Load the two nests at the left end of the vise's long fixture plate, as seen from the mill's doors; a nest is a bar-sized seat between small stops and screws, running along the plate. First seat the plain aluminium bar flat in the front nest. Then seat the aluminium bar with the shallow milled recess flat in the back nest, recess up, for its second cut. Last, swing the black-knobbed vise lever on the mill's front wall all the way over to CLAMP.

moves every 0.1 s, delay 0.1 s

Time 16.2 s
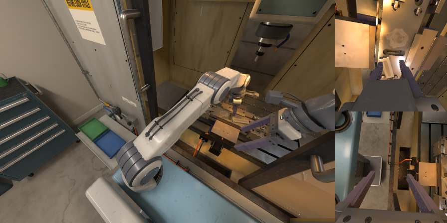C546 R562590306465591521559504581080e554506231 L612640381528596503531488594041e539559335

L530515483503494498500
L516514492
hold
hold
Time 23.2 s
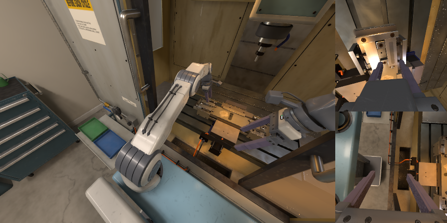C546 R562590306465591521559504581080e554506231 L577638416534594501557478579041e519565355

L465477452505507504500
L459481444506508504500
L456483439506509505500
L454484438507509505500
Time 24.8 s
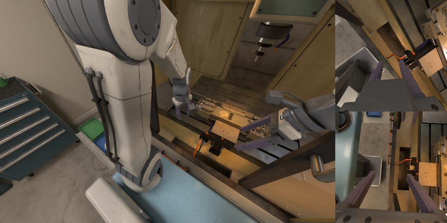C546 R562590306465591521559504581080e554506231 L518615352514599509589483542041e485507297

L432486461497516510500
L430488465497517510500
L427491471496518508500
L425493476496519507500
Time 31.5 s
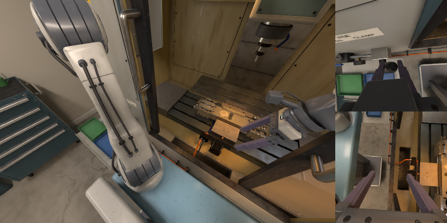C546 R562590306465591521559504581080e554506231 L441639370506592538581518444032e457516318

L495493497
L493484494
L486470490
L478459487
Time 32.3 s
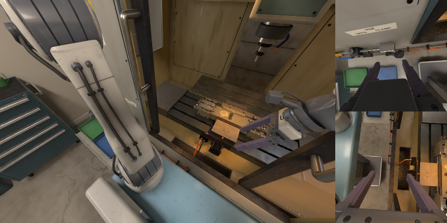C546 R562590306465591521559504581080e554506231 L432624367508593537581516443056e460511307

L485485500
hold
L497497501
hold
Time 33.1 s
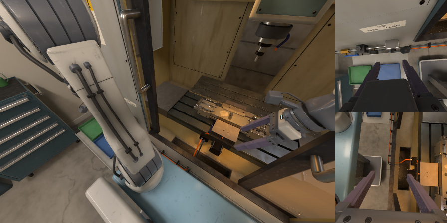C546 R562590306465591521559504581080e554506231 L426619367508593536581515443056e460510305

hold
hold
hold
hold
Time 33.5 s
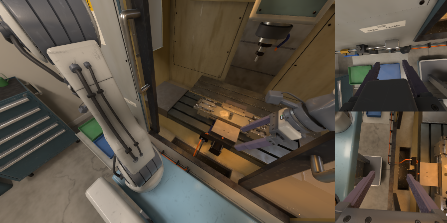C546 R562590306465591521559504581080e554506231 L426619367508593536581515443056e460510305

done
